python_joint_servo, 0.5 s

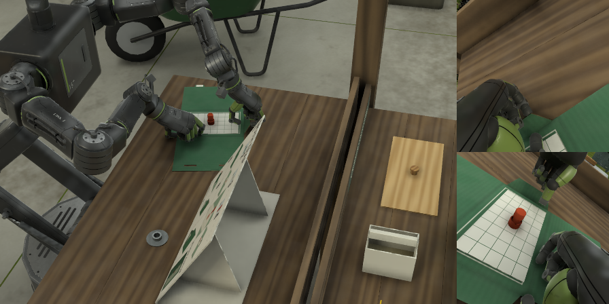R joints 85 30 -99 125 -141 73 -86, 419 -5 -2, 2 15 -99, 97 22 5, 29, tips 16 16 107, 16 77 108, 6 44 74, -10 40 66, -21 39 60. L joints 101 18 -111 80 76 -67 80, 581 70 16, -17 -5 -98, -96 -22 17, 14, tips 17 -27 106, 17 -69 109, 6 -44 75, -10 -40 66, -22 -39 60. Torso joints 313. Base. Camera 1007 -1417 1248, -23 72 -65, 96 28 -4
right.servo_j([1.489, 0.531, -1.734, 2.173, -2.453, 1.271, -1.505])
right.gripper.move(0.029)
right.move_thumb(0.016, 0.016, 0.107)
right.move_index(0.016, 0.077, 0.108)
right.move_middle(0.006, 0.044, 0.074)
right.move_ring(-0.010, 0.040, 0.066)
right.move_little(-0.021, 0.039, 0.060)
left.servo_j([1.755, 0.320, -1.937, 1.400, 1.320, -1.177, 1.403])
left.gripper.move(0.014)
left.move_thumb(0.017, -0.027, 0.106)
left.move_index(0.017, -0.069, 0.109)
left.move_middle(0.006, -0.044, 0.075)
left.move_ring(-0.010, -0.040, 0.066)
left.move_little(-0.022, -0.039, 0.060)
torso.move(0.313)
base.move(0.000, 0.000, 0.000)

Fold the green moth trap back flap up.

right.servo_j([1.481, 0.530, -1.741, 2.165, -2.472, 1.266, -1.503])
right.gripper.move(0.025)
right.move_thumb(0.015, 0.020, 0.106)
left.servo_j([1.773, 0.336, -1.932, 1.485, 1.311, -1.205, 1.458])
left.gripper.move(0.010)
left.move_index(0.017, -0.062, 0.106)
left.move_ring(-0.010, -0.040, 0.067)
left.move_little(-0.021, -0.039, 0.060)
